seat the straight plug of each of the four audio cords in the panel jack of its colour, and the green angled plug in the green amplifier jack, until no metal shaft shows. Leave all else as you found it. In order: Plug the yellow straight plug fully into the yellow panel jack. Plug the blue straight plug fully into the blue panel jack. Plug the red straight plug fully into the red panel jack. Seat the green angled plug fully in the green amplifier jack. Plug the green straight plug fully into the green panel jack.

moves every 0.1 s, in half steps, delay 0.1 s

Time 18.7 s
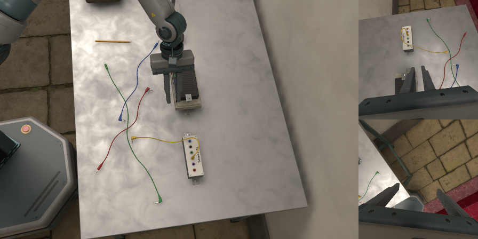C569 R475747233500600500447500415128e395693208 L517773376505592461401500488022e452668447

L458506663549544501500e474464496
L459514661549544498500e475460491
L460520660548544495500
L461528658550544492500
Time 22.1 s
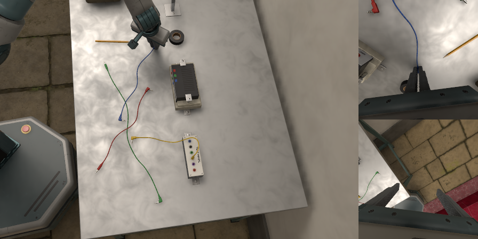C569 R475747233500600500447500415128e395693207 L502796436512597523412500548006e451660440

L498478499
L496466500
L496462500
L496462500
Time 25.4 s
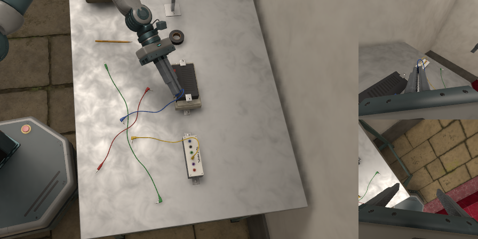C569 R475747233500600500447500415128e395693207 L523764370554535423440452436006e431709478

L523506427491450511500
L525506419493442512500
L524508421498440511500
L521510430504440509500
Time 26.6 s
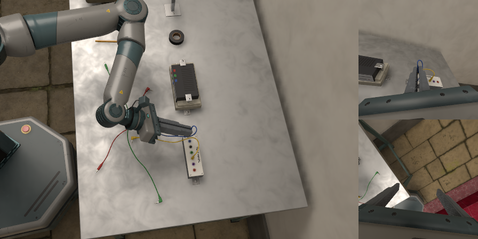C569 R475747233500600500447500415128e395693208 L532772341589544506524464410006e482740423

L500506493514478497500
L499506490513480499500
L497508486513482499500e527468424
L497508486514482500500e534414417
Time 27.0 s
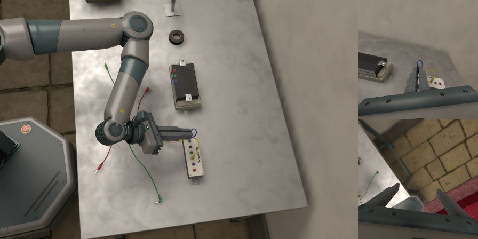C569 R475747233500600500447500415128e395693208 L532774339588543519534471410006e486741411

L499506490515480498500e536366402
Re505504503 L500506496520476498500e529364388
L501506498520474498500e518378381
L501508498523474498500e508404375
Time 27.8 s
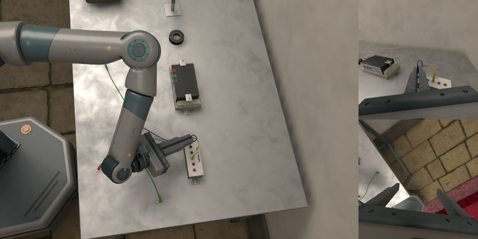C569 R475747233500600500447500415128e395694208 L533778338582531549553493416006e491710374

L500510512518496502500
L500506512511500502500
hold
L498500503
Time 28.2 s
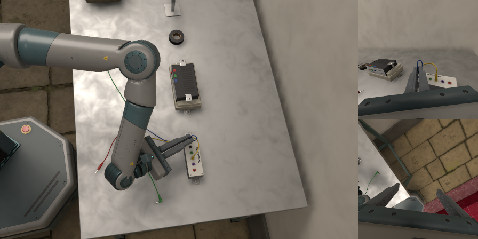C569 R475747233500600500447500415128e395693208 L533779339581527553555500416006e490709370

hold
hold
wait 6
L499500502
hold
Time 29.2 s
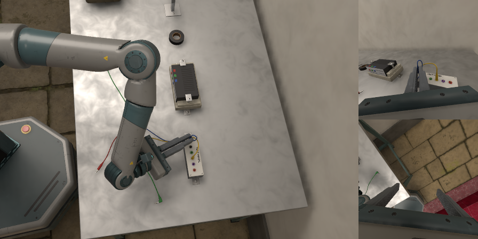C569 R475747233500600500447500415128e395693207 L533780339581527553555500416006e490709371

hold
L497498501
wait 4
L498498499
L498502499
L498506499
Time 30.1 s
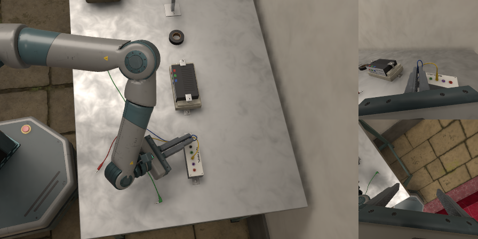C569 R475747233500600500447500415128e395693208 L533780339581527553555500416006e490710371

L498510499
L497510501
L497512501
L497512501
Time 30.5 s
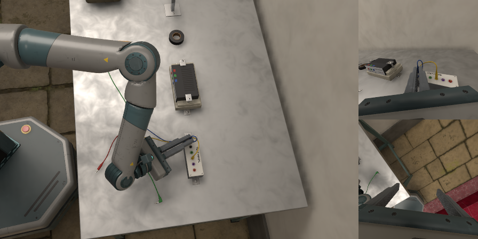C569 R475747233500600500447500415128e395693208 L534781339581526553555500416006e490711370

L497516501
L497516501
L497516501
L498518503
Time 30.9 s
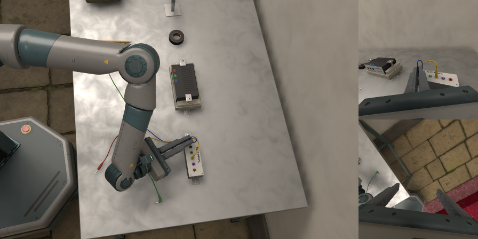C569 R475747233500600500447500415128e395693208 L533783339581525553555500416006e490713369

L498522503
L499524502
hold
L499516502
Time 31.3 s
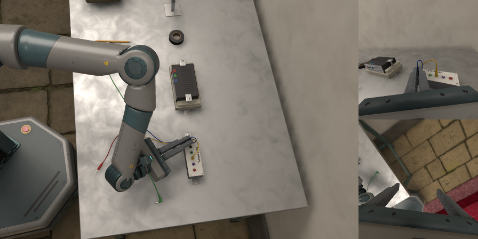C569 R475747233500600500447500415128e395694208 L533784339581524553555500416006e490714368

L499512502
L498506503
L498502503
L498496503
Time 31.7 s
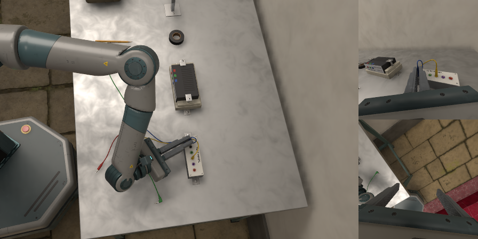C569 R475747233500600500447500415128e395694208 L534784339581526553555500416007e490713369

L496492502
hold
hold
L497492501
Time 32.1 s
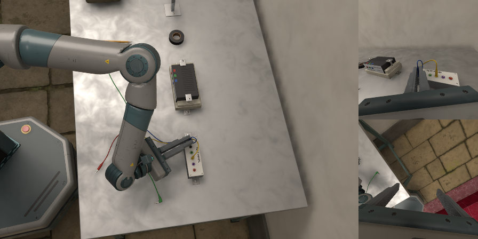C569 R475747233500600500447500415128e395694208 L534784339581528552554500416007e491712370

hold
hold
L497494501501498498516
hold
L490496496
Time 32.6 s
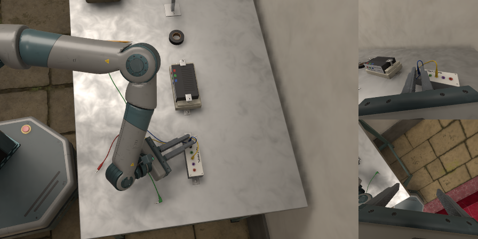C569 R475747233500600500447500415128e395693208 L533783339580527553555500417023e490712370

L485496493500500500500e498498485
L479494489497500505500
L473488487491498514500
L465486485484494525500
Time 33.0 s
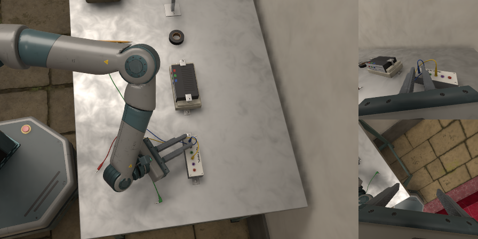C569 R475747233500600500447500415128e395693207 L530782337579532553555500417023e490711369

L456482484475490536500e500468531
L442482480466484547500e496446536
L423480475459480554500e494436543
L402480471453476560500e490430546
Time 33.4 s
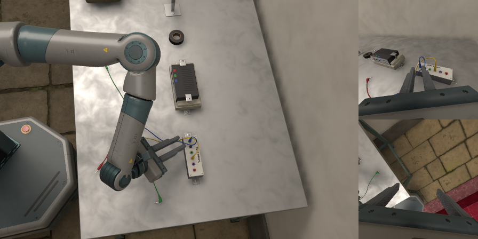C569 R475747233500600500447500415128e395693207 L522780335565556551561500421023e490703375

L384484467450476561500e491446556
L370488465448476559500e494468562
L358494462447476557500
L351500462445476553500
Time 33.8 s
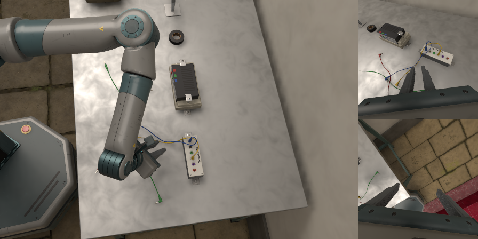C569 R475747233500600500447500415128e395693207 L502778329535586536571500430023e488696386

L345508464446476551500
L347518465446476548500
L353524466445478546500
L368530469447480542500
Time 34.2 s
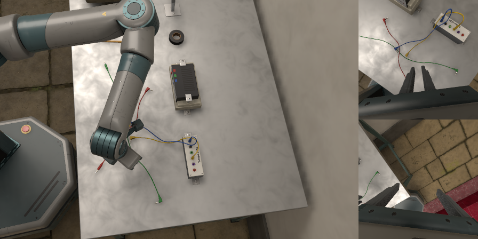C569 R475747233500600500447500415128e395693207 L478781322507599509580500440023e488701399

L388534474450480537500
L413538480460484529500
L436540485470488521500
L459536490481492514500
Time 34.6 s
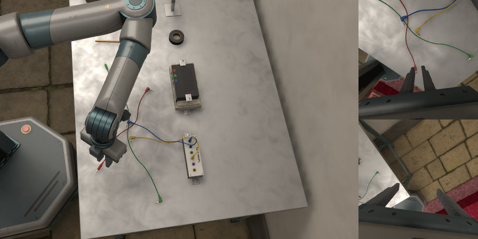C569 R475747233500600500447500415128e395693207 L461787318489598483585500448023e487711411

L475530494489496507500
L485520498495498504500
L491514499
L496506500
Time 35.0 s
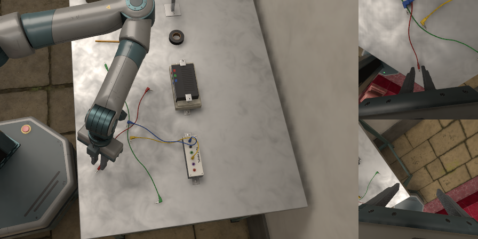C569 R475747233500600500447500415128e395693208 L459791318487597480586501449023e487715414

hold
hold
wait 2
L498506499497500501500
L501514498496500500500
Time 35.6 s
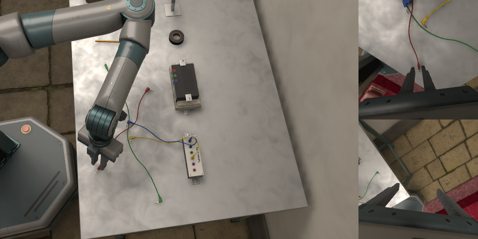C569 R475747233500600500447500415128e395693208 L459792318487597479586501449023e487716414

L501520498
L501522498
L499518497
L498516499
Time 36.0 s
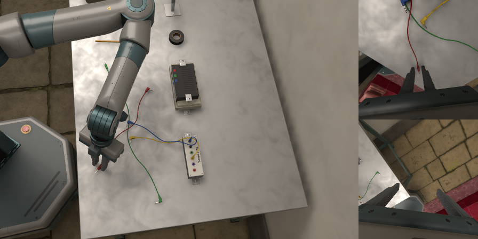C569 R475747233500600500447500415128e395693208 L460795318487597478586500449023e487718415

L498508499
hold
hold
hold
L497500501500500500478
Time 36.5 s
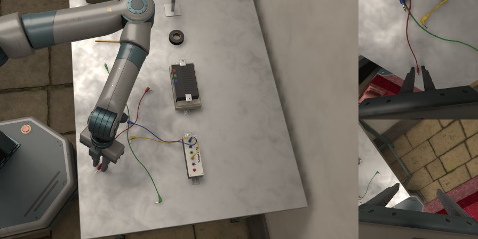C569 R475747233500600500447500415128e395693208 L460796318487597478586500449023e487719415

hold
hold
hold
hold
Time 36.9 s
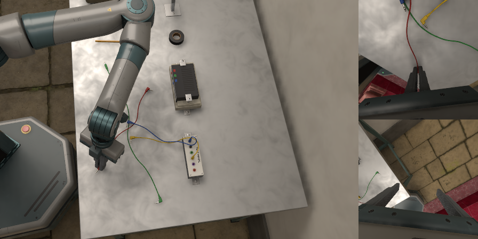C569 R475747233500600500447500415128e395693208 L460796318487597478586500449006e486719415

L497494498
L497488498
L497474498
L498464499
L498460499
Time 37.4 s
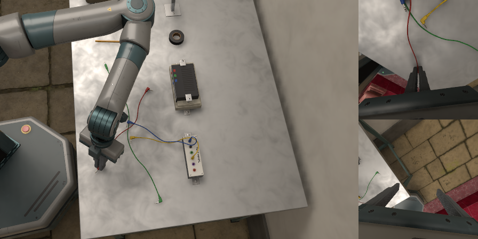C569 R475747233500600500447500415128e395693208 L460793318487597477586500449006e486718415

L497466501
L497478501
hold
hold
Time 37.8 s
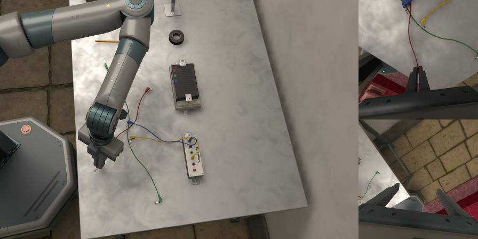C569 R475747233500600500447500415128e395693208 L460789318487597478586500449006e486716415

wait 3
L501492498501502498500
L508484498504502498500
L523474498509506494500
L542468498516510489500
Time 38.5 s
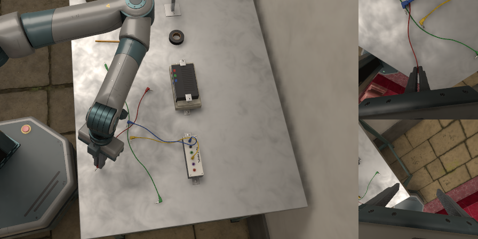C569 R475747233500600500447500415128e395693208 L461788317487597479586500448006e487714414

L566464497529516480500
L588462496539520472500e516442408
L610460494545524467500e513436390
L627458493548526462500e508440382
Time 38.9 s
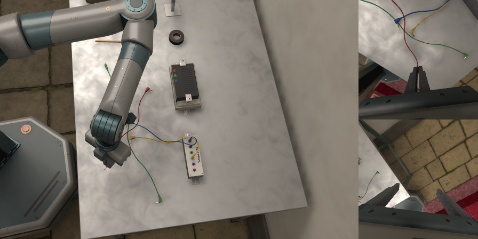C569 R475747233500600500447500415128e395694208 L472782317496600495580500441006e489706402

L641460495547528456500e502444388
L645464495547528452500
L650468495547530449500
L648470494545530448500
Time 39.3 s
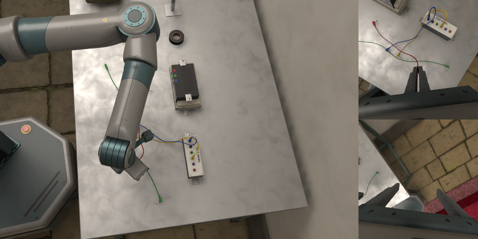C569 R475747233500600500447500415128e395693208 L495777316520596520570500429006e489698384

L642476493543530444500
L632484494541530443500
L619492495539532439500e492498426
L606498496538534436500
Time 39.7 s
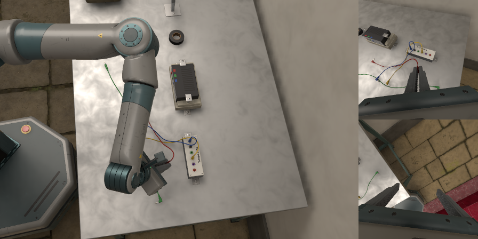C569 R475747233500600500447500415128e395693207 L519773315551578536557500418006e488696371

L588504496535536434500
L569510496532534435500
L547516497526530443500
L531518496520524453500
